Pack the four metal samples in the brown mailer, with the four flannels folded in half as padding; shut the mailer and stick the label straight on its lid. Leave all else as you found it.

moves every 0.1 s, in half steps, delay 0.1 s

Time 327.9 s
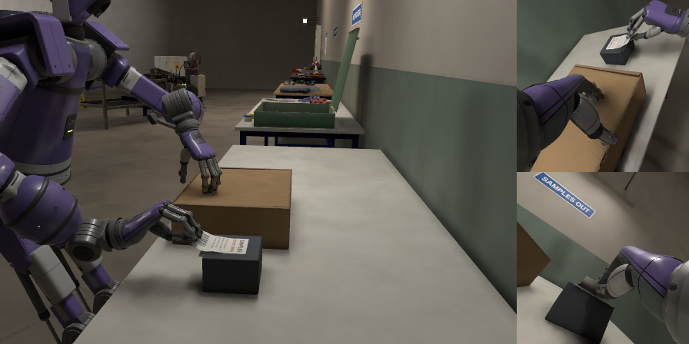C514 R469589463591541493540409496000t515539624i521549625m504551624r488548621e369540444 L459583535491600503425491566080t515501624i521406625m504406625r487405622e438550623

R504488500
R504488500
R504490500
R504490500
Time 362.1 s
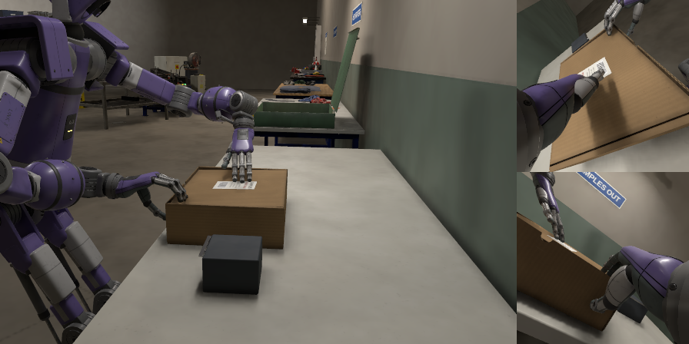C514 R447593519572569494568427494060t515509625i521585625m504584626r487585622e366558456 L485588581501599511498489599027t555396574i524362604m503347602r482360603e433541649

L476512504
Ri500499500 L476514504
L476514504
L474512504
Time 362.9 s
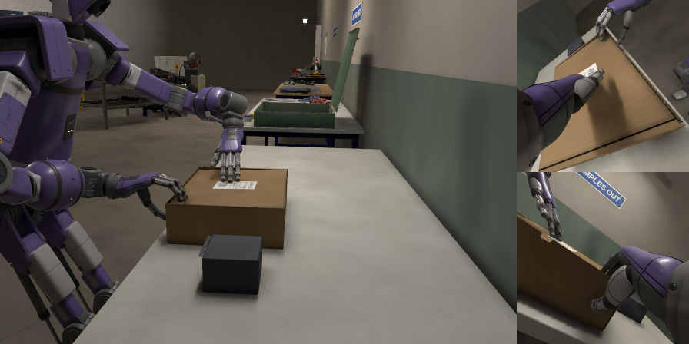C514 R447593519572569494568427494060t515509625i521584625m504584626r487585622e366558456 L477588582501599511499489599027t555396574i524362604m503347602r482360603e428541654

L476512504r500502502
L476512504
Rm501492498 L476512504r501502502
L478512504i501501501
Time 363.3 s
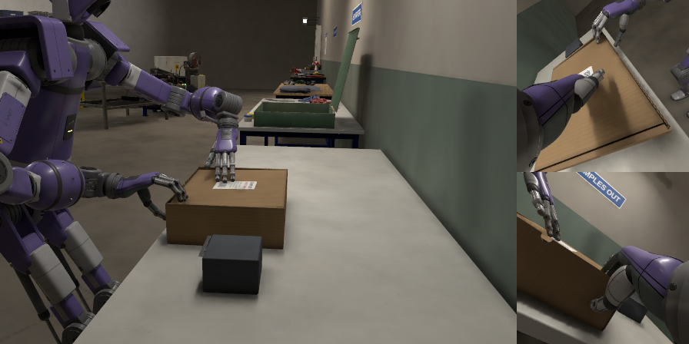C514 R447593519572569494568427494060t515509625i521584625m504584626r487585622e366558456 L473588582501599511499489599026t555396574i524362604m503347602r481360603e427541656

L480512504r502502502
L484512503m504505505
L488512503i501500500
Lr502502502
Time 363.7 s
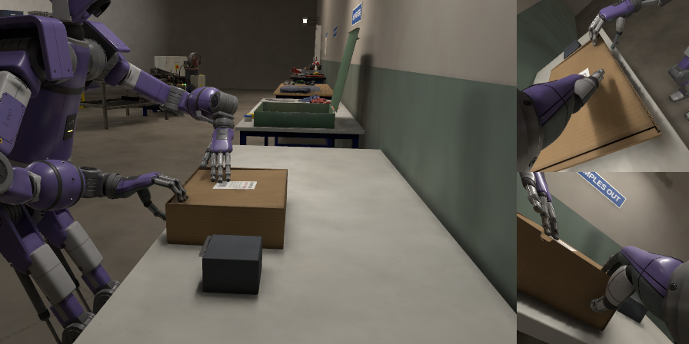C514 R447593519572569494569427494060t515509625i521585625m504585625r487585622e367558456 L470588582501599511499489599026t555396574i524363604m503347602r481360603e426541657

L492512505
Rm500492500
Lm503505506
R498500500500500502500t500494500i499505500m500498501r500506500 L494506502i503495494m501501501r501495494
R496490498500500500500t500488500i499513500m500505501r500512500 L496494502i503494493m502500501
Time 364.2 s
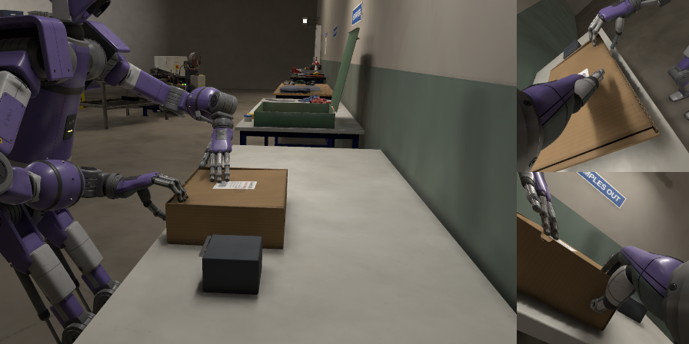C514 R447593519572569494569428494060t515509625i521585625m504585625r487585622e366558456 L470588583501599511498489599027t555396574i524362604m503347602r482360603e425541658

R492474497500500496500t500483499i500518499m500514500r500514500 L498476504i503494492m502500500r501494493
R490458495499500492500t500483499i500516499m500522500r500513500 L500456502i501496495m502500501r500498498
R489456487499500490500r500509500 L501450510502500500500i500497496
R490462477499500490500i500504499m500509499r500507500 L502456524500496500500r500501502
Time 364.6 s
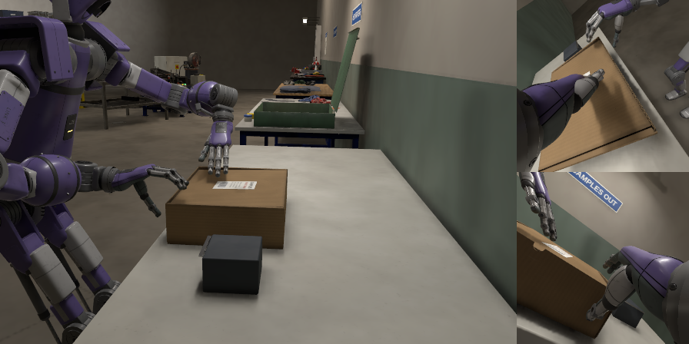C514 R445585517576565493565424494096t515489623i521605624m504604626r487603622e365555454 L470580584500599514500486599029t555396574i527359600m505346602r483354596e427538658

R491470467499500490500 L501464536498494500500m499501500
R493476460499500490500 L499470544498492500500
R495480456499500492500 L498474546498492502500r500499499
R496482454500500494500 L498476548498490500500m500501500
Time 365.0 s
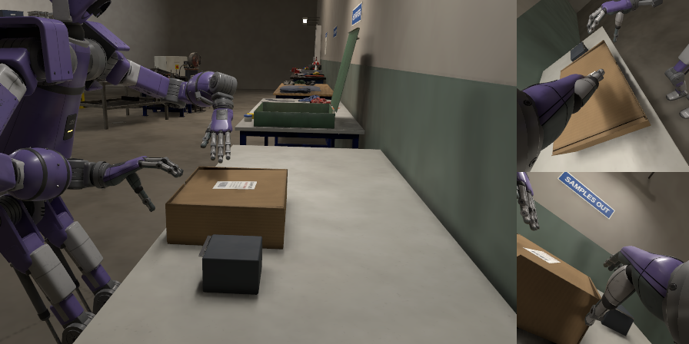C514 R443580511580560493560420495096t515488623i521606624m504606625r487606622e363548449 L470574592500599512495488599027t555396574i526359600m504349605r483355597e424535663

R496486452500500494500 L498478550498490500500m500501500
R496488454499500492500 L498480550498490500500m500496495
R496488454499500492500 L498482550498490500500
R496488454500500494500 L498482550496492500500
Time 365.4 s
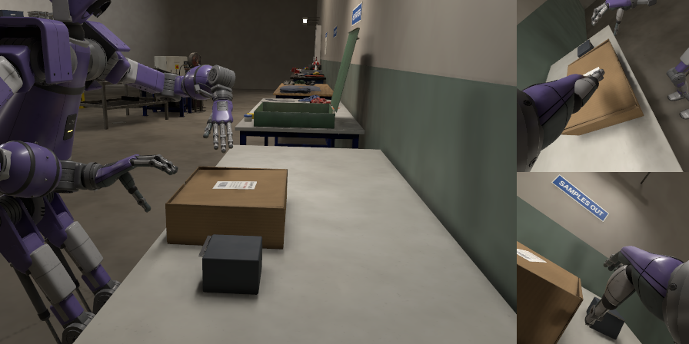C514 R443576500583556493556417495096t515488623i521606624m504606625r487606622e361538443 L469569603499599510487490599026t555396574i526359600m504351608r483354596e418530671

R496488452500502494500 L498482550496492500500
R496488452500502494500 L498482552498490500500m500501500
R496488454498500494500 L498482550498490500500
R498488452498500494500 L498480552498490500500
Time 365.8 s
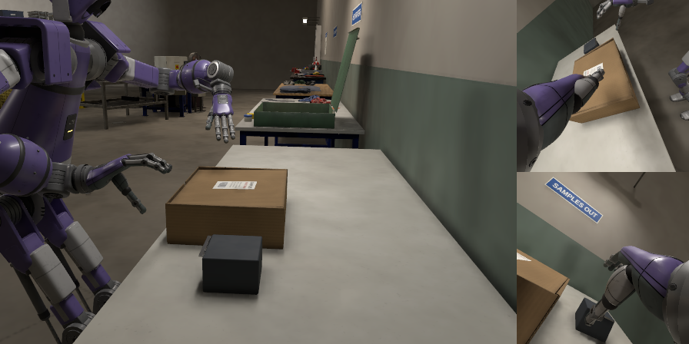C514 R442573490585552493552415495096t515488623i521606624m504606625r487606622e361528439 L469565614499600508481492598026t555396574i526359600m504351607r483354596e410525677

R498488452500500494500 L498482552498490500500m500495493
R496488454500500494500 L498482550496490500500
R497488456500502494500 L498482546496492500500
R497490458500502494500 L497484544498492500500
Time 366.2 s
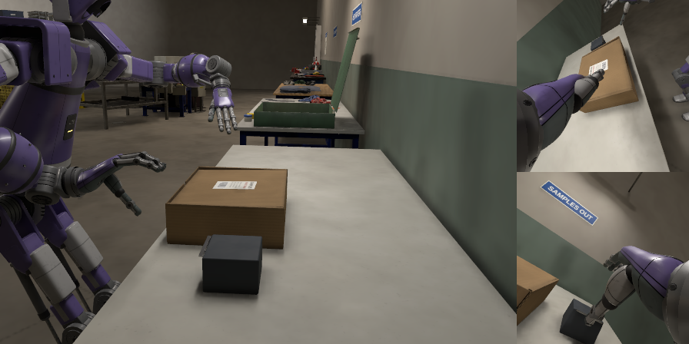C514 R441569478588548493547412496096t515488623i521606624m504606625r487606622e360516437 L468560626499600505473495596027t555396574i526359600m504350606r483354596e401517683

R497492466500500496500 L499488536498492500500
R498492476500500496500 L498490528
R501496484 L499494518500498500500
hold
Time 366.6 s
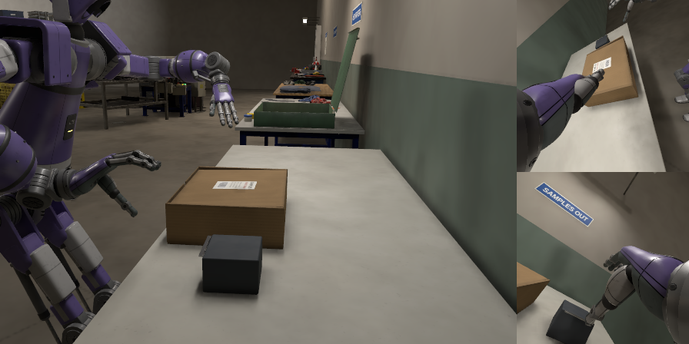C514 R441568472589545493545411496096t515488623i521606624m504606625r487606622e361512436 L468557632499600504469496595027t555396574i526359600m504350606r483354596e398513685

Lm500501500
Lm500497496
Lm500496495
hold
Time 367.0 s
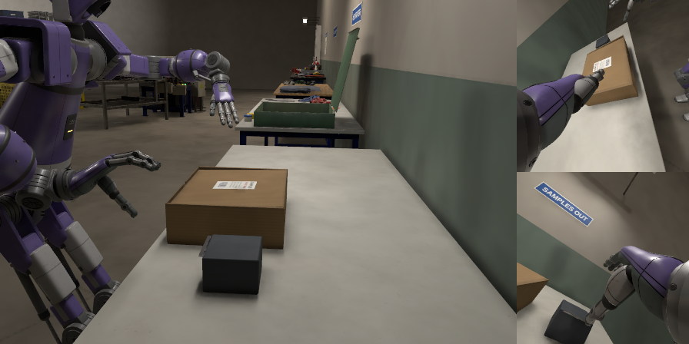C514 R441568472589545493545411496096t515488623i521606624m504606625r487606622e361512436 L468557632499600504469496595026t555396574i526359600m504351607r483354596e398513685

hold
hold
hold
Lm500501500
Lm500497496
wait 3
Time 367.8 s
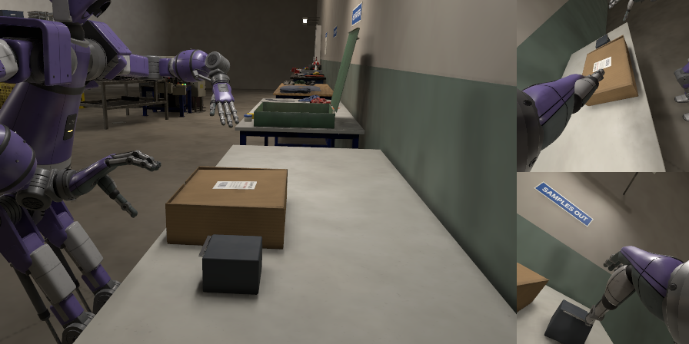C514 R441568472589545492545411496096t515488623i521606624m504606625r487606622e361512436 L468557632499600504469496595027t555396574i526359600m504350606r483354596e398514685

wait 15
Lm500501500
Lm500497496
Lm500496495
hold
hold
